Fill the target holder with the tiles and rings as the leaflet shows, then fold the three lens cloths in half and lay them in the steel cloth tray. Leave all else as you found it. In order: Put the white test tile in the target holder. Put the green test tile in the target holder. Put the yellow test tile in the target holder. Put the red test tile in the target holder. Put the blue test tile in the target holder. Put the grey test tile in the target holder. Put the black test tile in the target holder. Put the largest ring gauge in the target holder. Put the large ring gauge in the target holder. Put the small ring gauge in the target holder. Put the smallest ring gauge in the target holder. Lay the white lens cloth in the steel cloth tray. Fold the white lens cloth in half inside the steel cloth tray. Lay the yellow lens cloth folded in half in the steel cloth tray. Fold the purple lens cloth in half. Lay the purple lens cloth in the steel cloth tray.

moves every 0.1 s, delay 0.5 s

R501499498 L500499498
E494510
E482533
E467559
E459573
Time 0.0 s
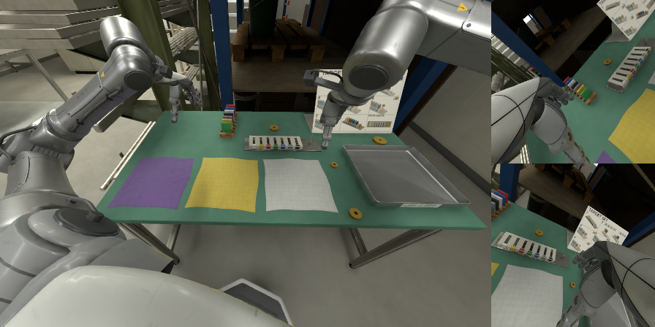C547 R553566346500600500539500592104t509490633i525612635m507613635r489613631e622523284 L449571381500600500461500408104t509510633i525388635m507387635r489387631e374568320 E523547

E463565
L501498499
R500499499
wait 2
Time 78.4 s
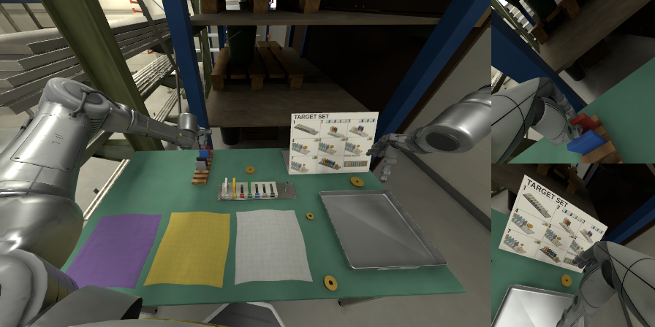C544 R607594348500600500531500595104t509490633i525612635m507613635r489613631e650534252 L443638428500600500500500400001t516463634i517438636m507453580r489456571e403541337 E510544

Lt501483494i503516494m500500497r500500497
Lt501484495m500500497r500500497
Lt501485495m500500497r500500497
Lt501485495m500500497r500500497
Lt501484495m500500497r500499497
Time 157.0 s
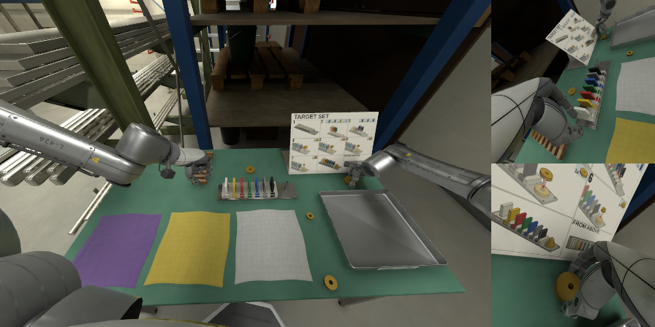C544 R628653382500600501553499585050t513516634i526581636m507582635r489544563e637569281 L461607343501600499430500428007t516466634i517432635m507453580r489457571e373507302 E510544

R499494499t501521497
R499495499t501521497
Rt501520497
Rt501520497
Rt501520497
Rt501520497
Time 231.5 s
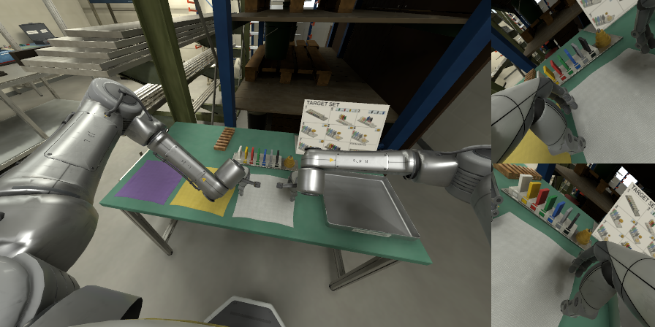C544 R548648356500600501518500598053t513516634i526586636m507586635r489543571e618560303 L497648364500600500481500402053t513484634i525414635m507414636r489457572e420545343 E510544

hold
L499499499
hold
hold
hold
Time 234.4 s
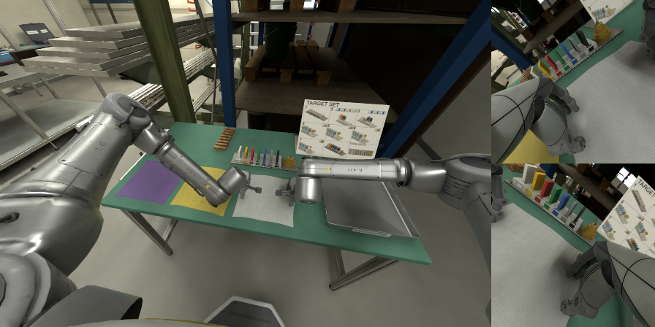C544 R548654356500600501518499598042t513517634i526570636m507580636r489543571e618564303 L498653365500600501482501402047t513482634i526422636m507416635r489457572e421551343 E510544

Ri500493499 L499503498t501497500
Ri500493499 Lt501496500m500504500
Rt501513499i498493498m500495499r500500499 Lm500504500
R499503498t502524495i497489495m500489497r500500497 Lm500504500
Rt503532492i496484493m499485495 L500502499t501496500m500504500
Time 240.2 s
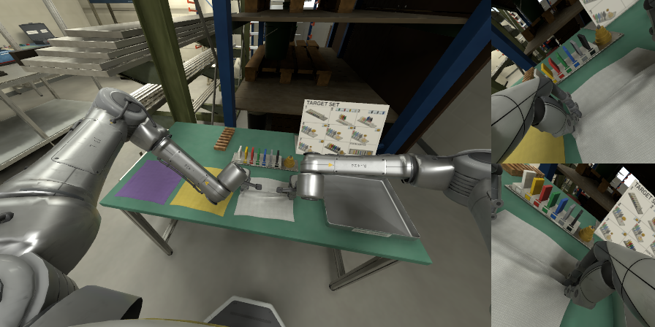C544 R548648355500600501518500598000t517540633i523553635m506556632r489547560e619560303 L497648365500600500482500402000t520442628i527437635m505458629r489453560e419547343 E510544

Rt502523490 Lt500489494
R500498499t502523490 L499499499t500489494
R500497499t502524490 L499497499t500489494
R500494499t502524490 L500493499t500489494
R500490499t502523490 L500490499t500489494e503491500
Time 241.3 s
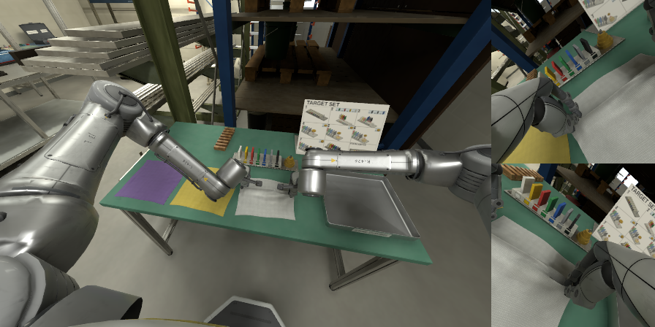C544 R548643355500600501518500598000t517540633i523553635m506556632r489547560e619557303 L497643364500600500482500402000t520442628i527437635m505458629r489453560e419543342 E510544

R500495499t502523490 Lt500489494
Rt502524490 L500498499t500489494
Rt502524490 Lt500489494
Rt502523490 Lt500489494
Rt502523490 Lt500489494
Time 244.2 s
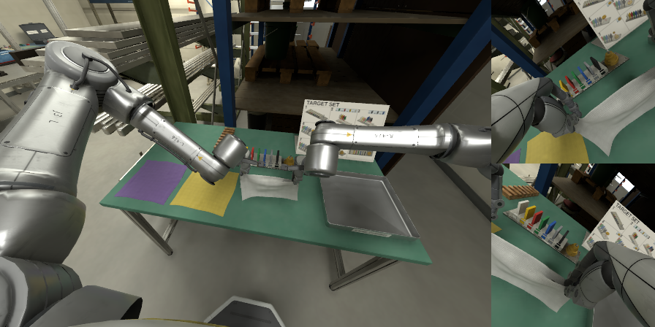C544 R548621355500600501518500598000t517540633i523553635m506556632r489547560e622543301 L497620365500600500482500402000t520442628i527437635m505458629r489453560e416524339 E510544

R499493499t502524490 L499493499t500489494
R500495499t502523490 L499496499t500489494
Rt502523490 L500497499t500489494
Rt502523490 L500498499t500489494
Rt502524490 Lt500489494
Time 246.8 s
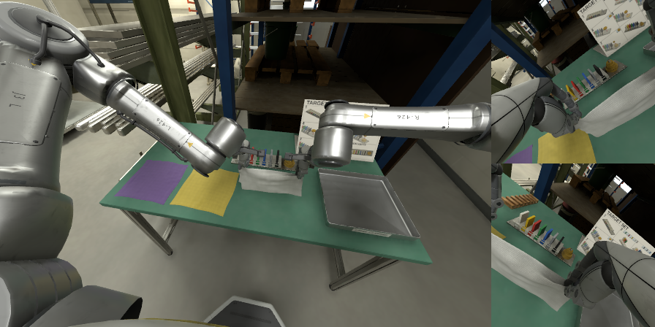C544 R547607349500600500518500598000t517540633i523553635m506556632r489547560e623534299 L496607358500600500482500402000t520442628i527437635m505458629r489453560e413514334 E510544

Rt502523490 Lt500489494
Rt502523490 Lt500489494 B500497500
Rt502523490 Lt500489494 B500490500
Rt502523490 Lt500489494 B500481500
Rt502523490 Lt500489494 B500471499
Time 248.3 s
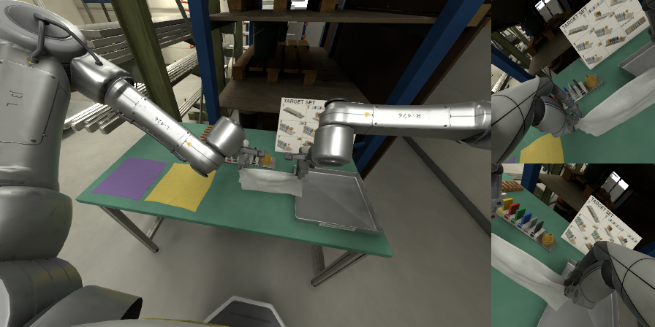C544 R547606348501600500518500598000t517540633i523553635m506556632r489547560e624533298 L496606358500600500482500402000t520442628i527437635m505458629r489453560e413513334 E510544

Rt502523490 Lt500489494 B500440498
Rt502523490 L498499499t500489494 B500445499
Rt502523490 Lt500489494 B500451499
Rt502523490 Lt500489494 B500459499
Rt502523490 Lt500489494 B500468499
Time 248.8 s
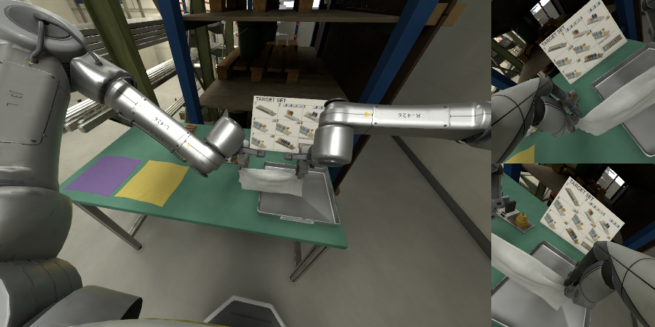C544 R547606348500600500518500598000t517540633i523553635m506556632r489547560e622533299 L496606358500600500482500402000t520442628i527437635m505458629r489453560e412513334 E510544

Rt502523490 Lt500489494 B500478500
Rt502523490 Lt500489494 B500488500
Rt502523490 Lt500489494
Rt502523490 Lt500489494
Rt502523490 Lt500489494
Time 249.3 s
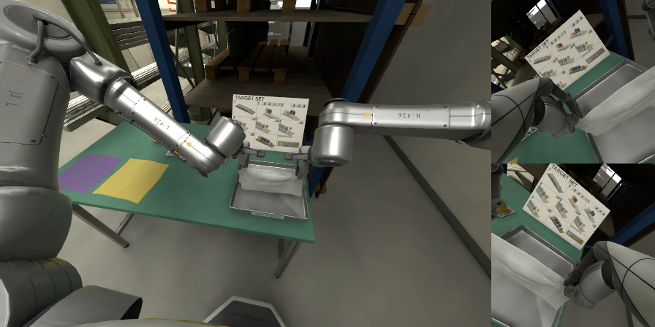C544 R546606349500600500518500598000t517540633i523553635m506556632r489547560e622533299 L496606358500600500482500402000t520442628i527437635m505458629r489453560e411513334 E510544

Rt502523490 Lt500489494
Rt502523490 Lt500489494
Rt502523490 Lt500489494
Rt502523490 Lt500489494
Rt502523490 Lt500489494
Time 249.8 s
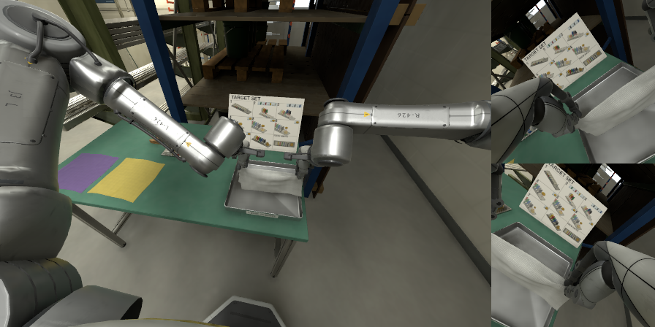C544 R547606348500600500518500598000t517540633i523553635m506556632r489547560e624533298 L496606357500600500482500402000t520442628i527437635m505458629r489453560e413513334 E510544

Rt502523490 Lt500489494
Rt502523490 Lt500489494
R500500499t502523490 L500500499t500489494
R499502500t502523490 L499502499t500489494
R498505500t502523490 L498505500t500489494
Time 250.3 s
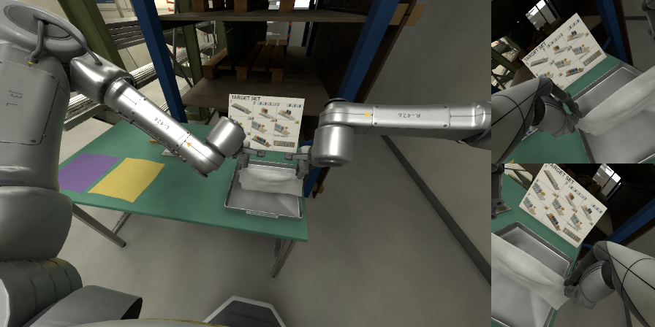C544 R547606348500600500518500598000t517540633i523553635m506556632r489547560e623533299 L496606357500600500482500402000t520442628i527437635m505458629r489453560e412513334 E510544

R497509501t502523490 L497509502t500489494
R497512503500499500500t502523490 L497512502500499500500t500489494
R497513504t502523490 L497513503t500489494
R498513504t502523490 L497513503t500489494
R498512504t502523490 L498513504t500489494
R499512505501499500500t502523490 L499512505t500489494
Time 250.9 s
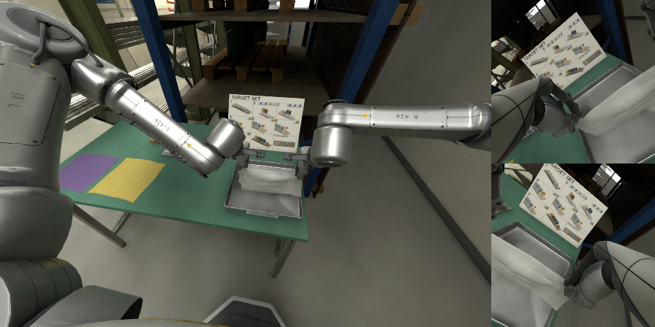C544 R546608349500600500518500598000t517540633i523553635m506556632r489547560e622535300 L496608358500600500482500402000t520442628i527437635m505458629r489453560e412515335 E510544

R500512507t502523490 L499512507500499500500t500489494e504508504
R500511508t502523490 L500511508t500489494
R501509509t502523490 L501510509t500489494
R501509509t502523490 L501509509t500489494
R501509510t502523490 L501508510t500489494
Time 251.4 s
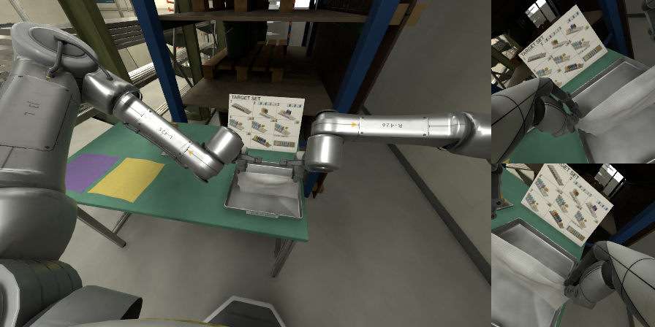C544 R545615352500600500517500599000t517540633i523553635m506556632r489547560e621540302 L494615360500600500483500401000t520442628i527437635m505458629r489453560e412521337 E510544

R502509510t502523490 L501509509t500489494
R502508510t502523490 L502509510t500489494
R502509510t502523490 L502508510t500489494
R502509510t502523490 L502508510t500489494
R502509510t502523490 L501509510t500489494e505507503
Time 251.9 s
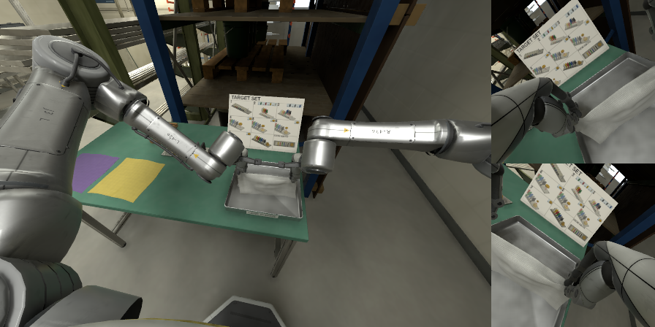C544 R545621357500600500516500599000t517540633i523553635m506556632r489547560e619544303 L495621365500600500484500401000t520442628i527437635m505458629r489453560e414525338 E510544

R502509509t502523490 L501509510t500489494e506507503
R502509509t502523490 L502508510t500489494e505508503
R501508510t502523490 L502508510t500489494e505509503
R501508510t502523490 L502509509t500489494e505509503
R502508510t502523490 L501509510t500489494e505509503
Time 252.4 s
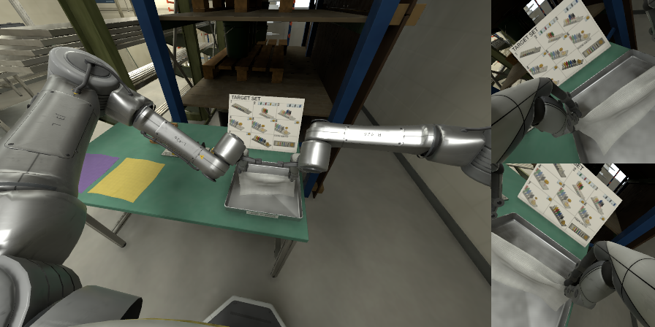C544 R546627363500600500516500599000t517540633i523553635m506556632r489547560e618547304 L496627371500600499484499401000t520442628i527437635m505458629r489453560e416529340 E510544

R502509510t502523490 L501509510t500489494e506509503
R502509510t502523490 L502508510t500489494
R501509510t502523490 L502509509t500489494
R502508510t502523490 L502509510t500489494
R502508510t502523490 L501509510t500489494
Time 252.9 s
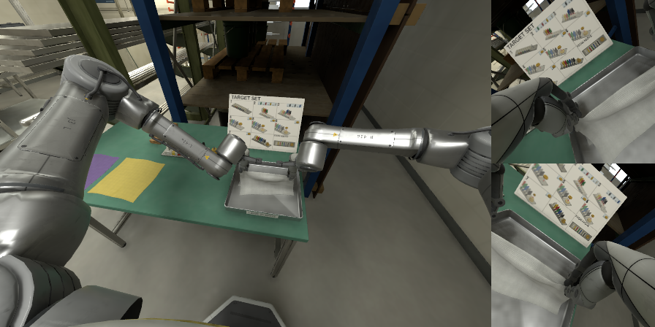C544 R547632369500600500516500599000t517540633i523553635m506556632r489547560e616550306 L497632377500600499484499401000t520442628i527437635m505458629r489453560e418533341 E510544

R501509509t502523490 L501508510t500489494
R501509509t502523490 L501508510t500489494
R502509510t502523490 L502509510t500489494
R502509510t502523490 L502509510t500489494
R502509510t502523490 L502508510t500489494
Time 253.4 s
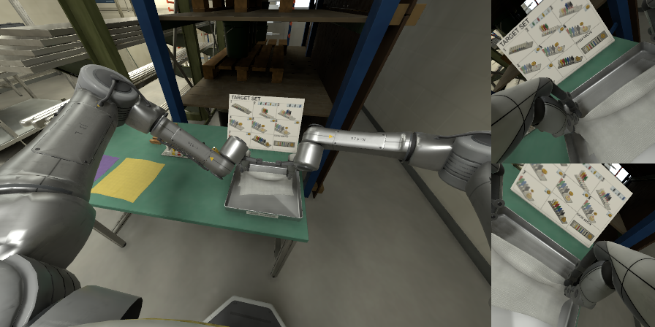C544 R549637375500600500516500599000t517540633i523553635m506556632r489547560e614554307 L498638383500600499484499401000t520442628i527437635m505458629r489453560e421538342 E510544

R502508510t502523490 L501508509t500489494e508508502
R502508510t502523490 L501509509t500489494e508508502
R502509510t502523490 L502508510t500489494e508509502
R501509510t502523490 L502508510t500489494e507510502
R502508510t502523490 L502508510t500489494e508510502
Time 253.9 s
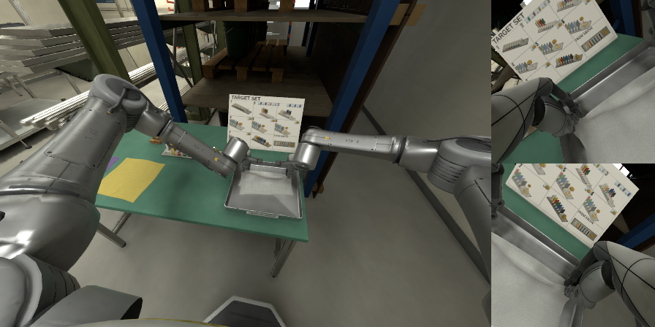C544 R549643381500600500516500599000t517540633i523553635m506556632r489547560e611558309 L499643389500600499484499401000t520442628i527437635m505458629r489453560e423543343 E510544

R502508510t502523490 L501508511t500489495e508511502
R502507510t502523490e494505502 L501507511t500489495e508510501
R501504508t502523490e493505503 L501505508t500489494e507508502
R501501507t502523490 L501502506t500489494i496514495m500502499e506507501
R501501504t502523490 L501501504t500489494e506505501
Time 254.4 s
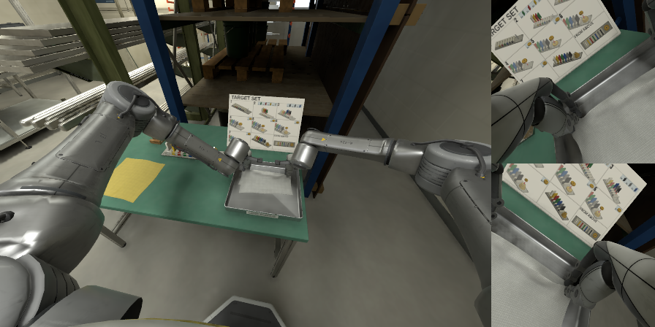C544 R550648387500600500516500599000t517540633i523553635m506556632r489547560e608561310 L500648395500600499484499401000t520442628i527437635m505458629r489453560e427546344 E510544

R500500502t502523490 Lt500489494e505504501
Rt502523490 L500499500t500489494
Rt502523490 Lt500489494
Rt502523490 Lt500489494
Rt502523490 Lt500489494
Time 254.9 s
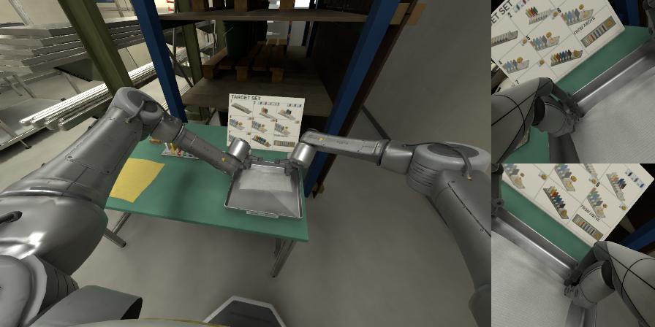C544 R551651392500600500516500599000t517540633i523553635m506556632r489547561e605563311 L500651400500600499484499401000t520442629i527437635m505458629r489453560e429549344 E510544

Rt502522491i498485493m500497498 Lt500491495i497514494m500499500
Rt500511496i501497498m501504501r500498503 Lt498504501i498506497m501489504r500502504
Rt498495500i504512501m501514503r500497507 Lt495523505i500495499m501480505r500501505
Rt498486501i504520500m501519504r500498507 Lt495526505i500489500m501469506r500503508
Rt497482502i502520500r500499506 Lt495529505m501476504r500501506
Rt498489502i501513500m500510502r500500505 Lt496523502i500493501m500484502r500501505
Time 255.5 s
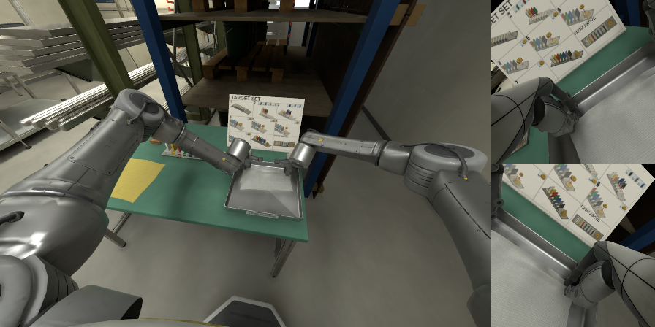C544 R551652392500600500516500599000t517540633i522554635m506556631r489547560e605564311 L501651401500600500484500401000t520442629i526436636m505458629r489453560e429550344 E510544

Ri501504500m500508502 Lt498510501r500501503
Rm500507501r500500502 Lt500502500m500494501r500501502
Rt500501500
Rm500506501 Lt500497500m501495501
hold
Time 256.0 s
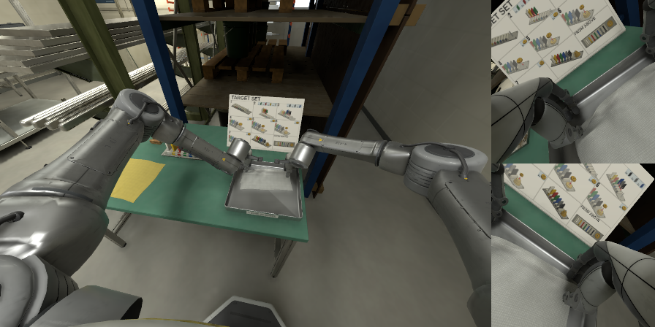C544 R551651392500600500516500599031t515526634i525575636m507571634r489544569e605564312 L501651401500600500484500401029t515472634i526426635m507429635r489456569e429550345 E510544

Lm501495501
hold
hold
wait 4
Lm500495501
hold
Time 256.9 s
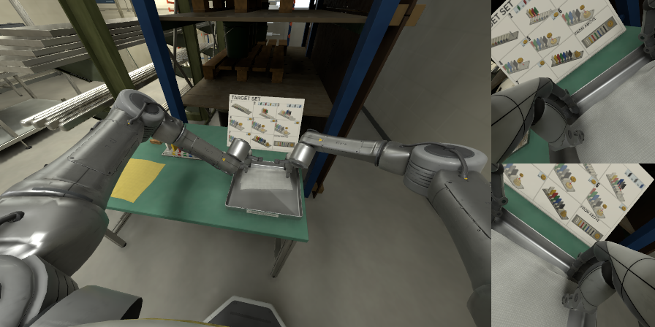C544 R551651393500600501516499599033t515526634i526575636m507575635r489544571e605564312 L501651401500600500484500401032t515473634i526425636m507425635r489457571e429550345 E510544

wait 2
R500497500 L500498500
R500494500 L500495500
R501489500m500502501 L500489500m500497501
R500484499499500501500 L500483500
R500482497m500499500 L500481498m500501500
R500482496m500497499 L500482496m500503499e502487500
R499483495 L499483495m500504499e500485499
R499483495 L499483494e500486499
R499484493m500499500 L499484494
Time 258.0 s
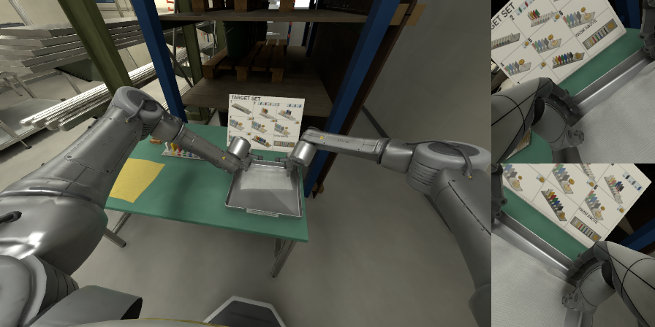C544 R551647392500600500516500599034t515527634i526575636m507578636r489544571e606561311 L501647401500600500484500401034t515473634i526425636m507421636r489457571e428547344 E510544

R499483494 L499484494
R499486494 L499486494
R499489495 L499489495
R500493496 L499492497
R500495498 L500495498
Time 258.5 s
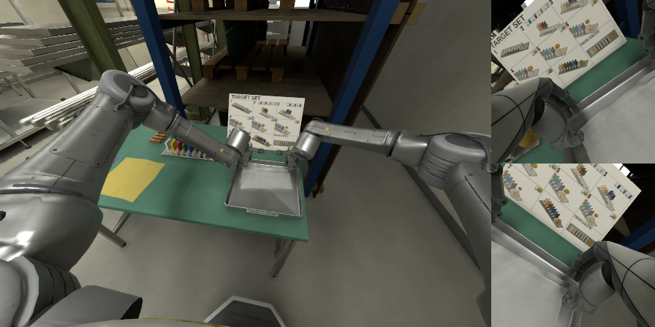C544 R551638390500600500516500599033t515527634i526575636m507575635r489544571e609555310 L500638399500600500484500401032t515473634i526425636m507425635r489457571e427538343 E510544

hold
hold
hold
L500499499500503500500t500503500i500497500m500497500
L500499498500506500500t499506500i500494500m500493500
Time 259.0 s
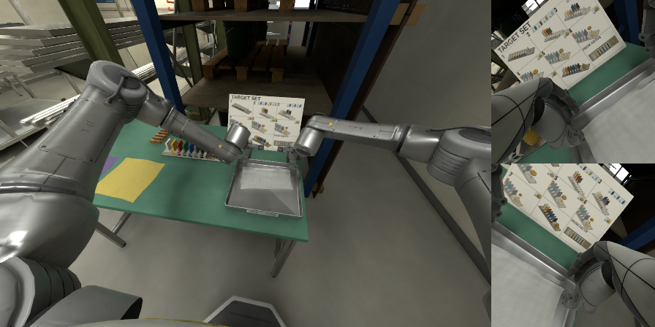C544 R551633389500600499516501599033t515527634i526575636m507575635r489544571e610552310 L500633397500600500484500401032t515473634i526425636m507425635r489457571e425535343 E510544

L501501498500510500500t498510500i500491500m500490500
L502502498500514499500i500492500m500492500
L502501498500516499500e495501499
L501501498500516500500
L502501497500516500500
L503501497500516499500
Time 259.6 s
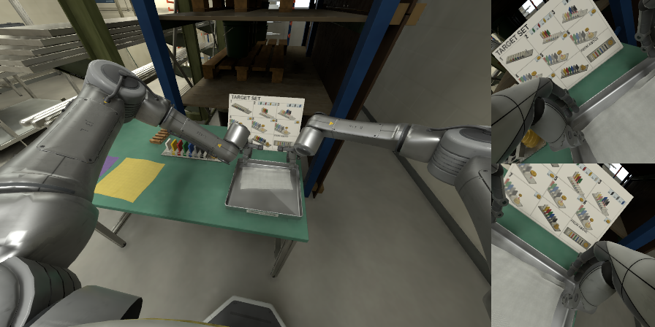C544 R551633389500600499516501599033t515527634i526575636m507575635r489544571e610552310 L500633397500600500478500403040t514477634i526421636m507421635r489457571e424535343 E510544

L502502498500516499500
L502502498500516500500
L502501498500516500500
L503501498500517499500
L502502497500516499500
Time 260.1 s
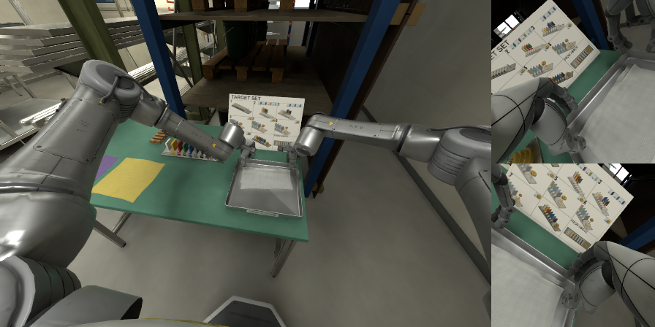C544 R551633389500600499516501599033t515527634i526575636m507575635r489544571e610552310 L502634396500600500450500413053t513484634i526415636m507414635r489457571e421535342 E510544

L502501498500516500500
L502502498500516500500
L503501498500516500500
L502502497500516500500
L502502497500516500500
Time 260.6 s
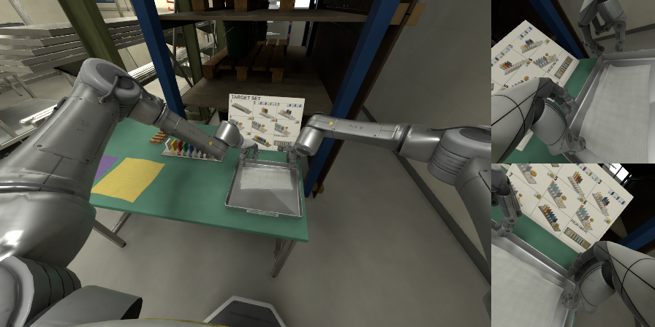C544 R551633389500600499516501599033t515527634i526575636m507575635r489544571e610552310 L503636396500600500426500433053t513484634i526415636m507414635r489457571e423533342 E510544

L502503497500516500500
L502503498500516500500e518506503
L503503497500516500500
L502505497500516500500
L503506497500516500500e513518504
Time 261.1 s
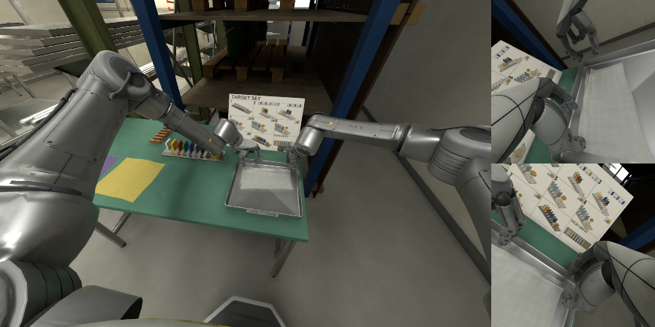C544 R551633389500600499516501599033t515527634i526575636m507575635r489544571e610552310 L505637395500600500409500458053t513484634i526415636m507414635r489457571e431530343 E510544

L503509497500516500500e510524504
L502515497499514500500e510530504
L502518497499511500500e508532503
L501518497500507500500e504528502
L500514499e502524502
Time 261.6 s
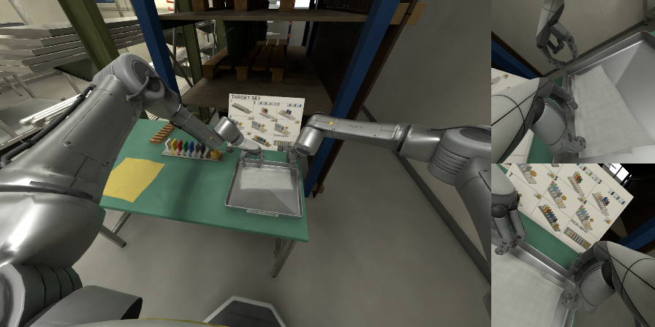C544 R551633389500600499516501599033t515527634i526575636m507575635r489544571e610552310 L506640394500600501401500488053t513484634i526415636m507414635r489457571e437533344 E510544

L500509499
L500506499
L500501499
hold
hold
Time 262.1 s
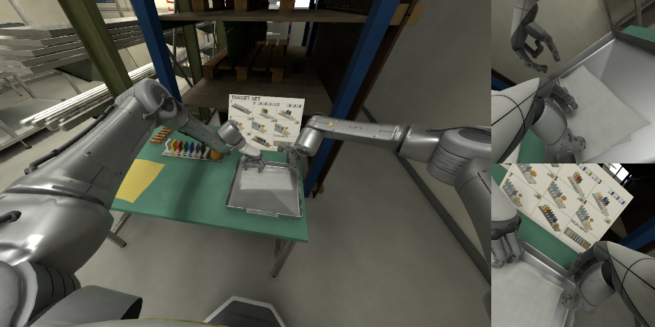C544 R551634389500600499516501599033t515527634i526575636m507575635r489544571e610553309 L507649393500600500400500508053t513484634i526415636m507414635r489457571e439546345 E510544

hold
hold
L500500499
hold
L499501498
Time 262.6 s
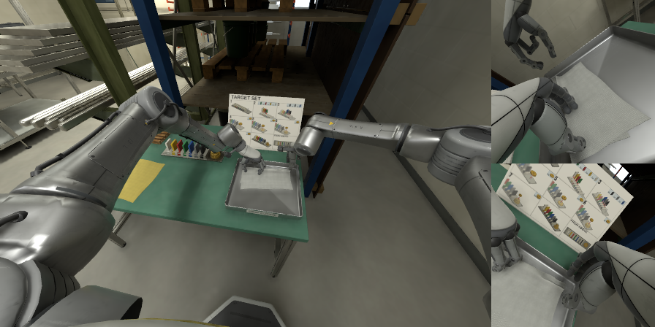C544 R551633389500600499516501599033t515527634i526575636m507575635r489544571e610552310 L507651394500600500400500508053t513484634i526415636m507414635r489457571e439548345 E510544

L499501498
hold
L500500499
L500501499
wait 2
L499500499
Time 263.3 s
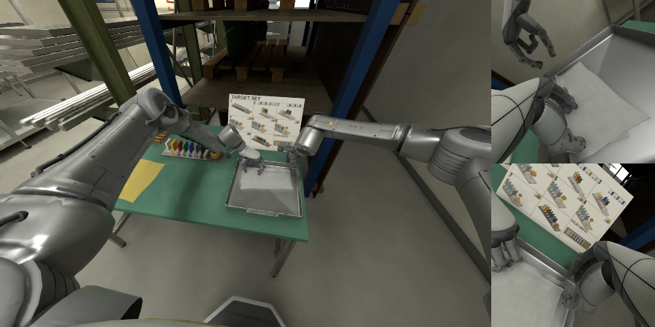C544 R551633389500600499516501599033t515527634i526575636m507575635r489544571e610552310 L507652394500600500400500508053t513484634i526415636m507414635r489457571e439548345 E510544

L499500499500500498500
L498500499500500497500
L497500499500501498500t500500499
L497500500
L497500501500502499500t500502500
L496500501500503499500
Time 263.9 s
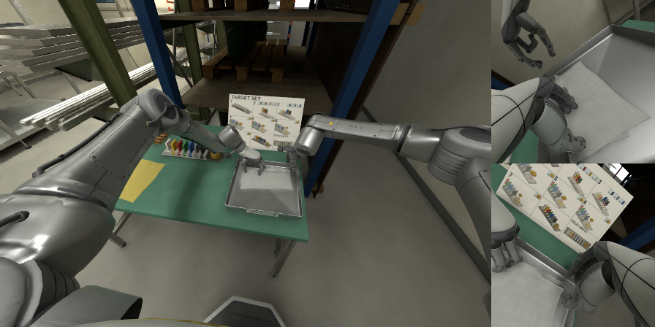C544 R551633389499600499516501599033t515527634i526575636m507575635r489544571e610552310 L507652394501600500400501508053t513484634i526414636m507414635r489457571e438549345 E510544

L495500500
L495500501500502500500
L495500501500503500500
L495500501500503500500t500502500
L496500500
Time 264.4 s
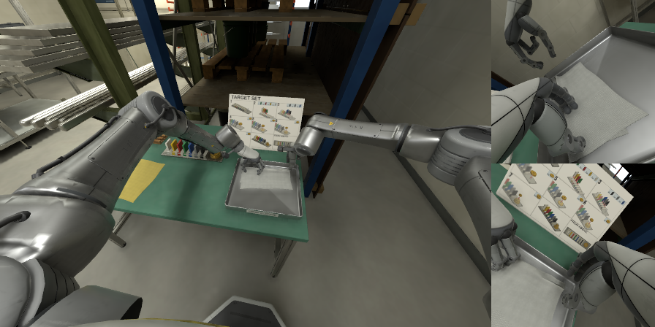C544 R551633389499600499516501599033t515527634i526575636m507575635r489544571e610552310 L506652395503600500401503511053t513483634i526414636m507414635r489457571e437551345 E510544

L497501500500501500500
hold
hold
hold
hold
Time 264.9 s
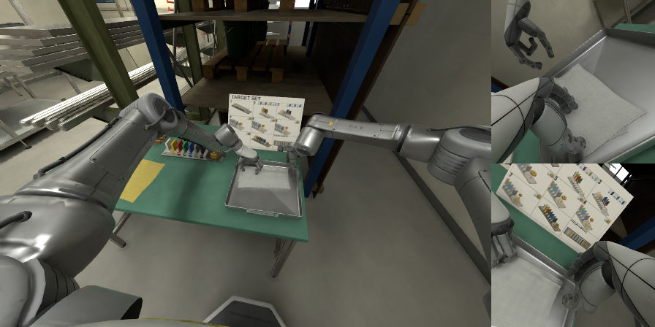C544 R551633389500600499516501599033t515527634i526575636m507575635r489544571e610552310 L504652396503600500401503515053t513484634i526414636m507414635r489457571e437551345 E510544

L500500498499500500500
L502500498t500502501
L503500498
L504500497t500500501
L504501497
L505500497t500498500i500501500m500501500
L506500497t501493499i499503499m500503499r500500499
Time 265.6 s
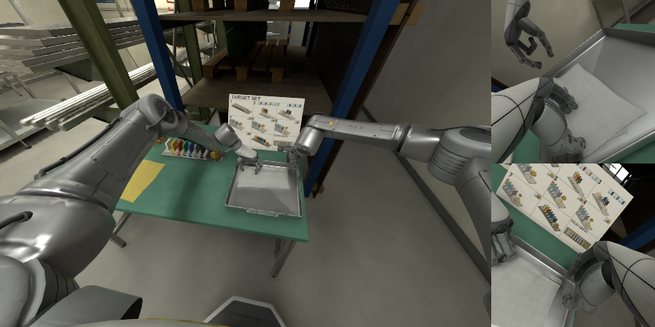C544 R551633389500600499516501599033t515527634i526575636m507575635r489544571e610552310 L504652396503600499401503516054t513485634i526414636m507414635r489457571e438552345 E510544

L506500497t500499499i500500499m500499500r500499500
L505500498t500499500i500501500m500501500
L504500498t500495500i500503500m500503500r500500499
L503499498t501490499i500506500m500506499r500500497
Lt500492500i500504500m500503500
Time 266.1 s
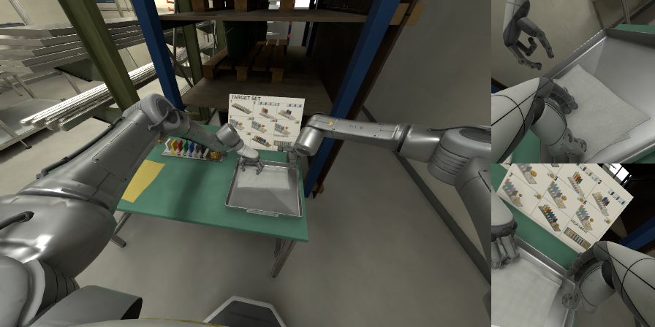C544 R551633389500600499516501599033t515527634i526575636m507575635r489544571e610552310 L506652395502600499401503516057t512487635i526415636m507415635r489457571e439552345 E510544

L501500498t500496500i500503500m500503500r500500497
Li500502500r500500497
Lm500502500r500499497
Lr500499499
Li500501500m500501500r500500501
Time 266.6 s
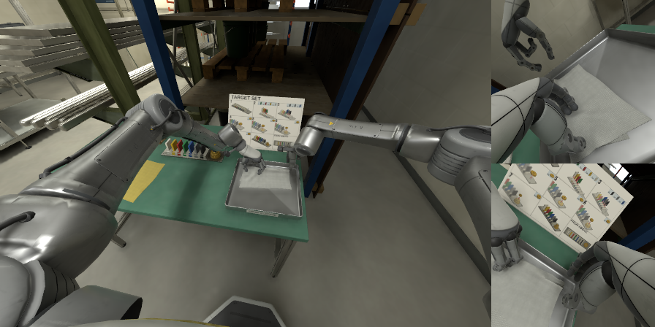C544 R551633389500600499516501599033t515527634i526575636m507575635r489544571e610552310 L508652395503600499401503516047t513481634i525419635m507419635r489456570e441552345 E510544

Lm500501500r500501502
Lr500501502
Lt500501500i500498500m500499500r500500502
Lt499504500i500494501m500494501r500500503
Lt499506500i500491501m500491501r500500503
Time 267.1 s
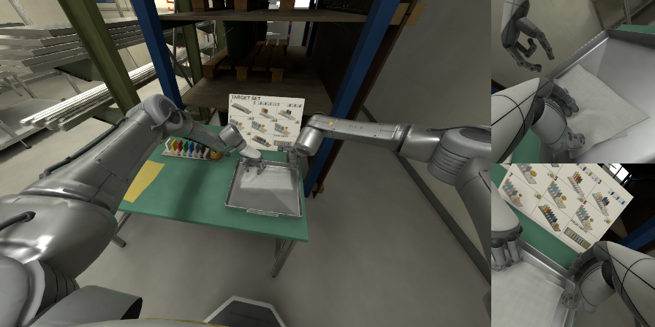C544 R551633389500600499516501599033t515527634i526575636m507575635r489544571e610552310 L509652395503600499401503516040t514478634i526423635m507422635r489456566e441552345 E510544

Lt499507500i500492500r500500503
Lt499506500m500496500
Lt499505500
hold
hold
hold
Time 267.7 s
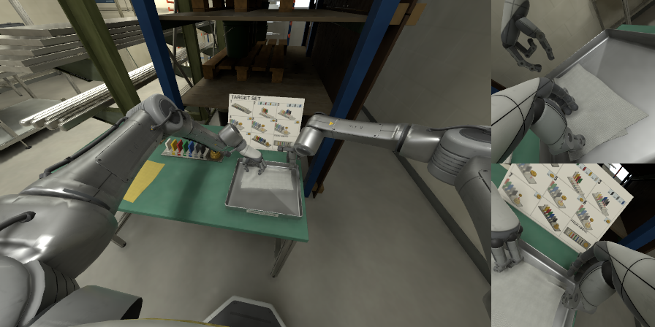C544 R551633389500600499516501599033t515527634i526575636m507575635r489544571e610552310 L509652395503600499401503516052t513482634i526415636m507414636r489456571e441552345 E510544

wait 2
Rt500502500i500503500 Lt500501500
Rt503518499i501520500m500512503r500499505
Rt509548489i502545494m500539503r499504530
Rt513565475i503566477m499572488r495544557 Lt500501500
Rt513560468i501554475m498569478r492602536 Lt500500501
Rt508533478i501532478r493606503 Lt500500501
Rt503512490i500513487 Lt500499500
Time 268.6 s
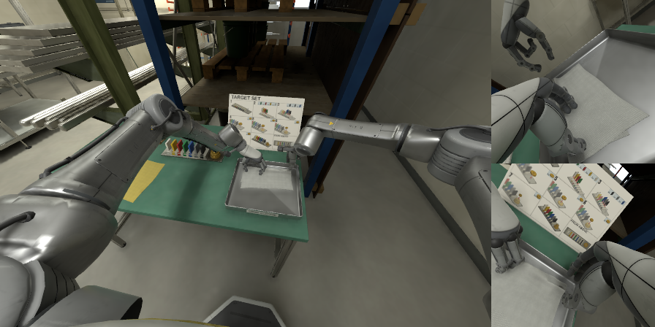C544 R551633389500600499516501599032t515528634i526577636m507575636r489544571e610552310 L509652395503600499401503516057t513486634i526413635m507413636r489456572e441552345 E510544

Rt501503496i499499500m499508493r500512492
Rt499496500i494481515m499485510r501492506
Rt497482498i490447527m499436519r503450520
Rt495462491i491419521m501396490r506409496
Rt494453483i496432508m503409453r507407457
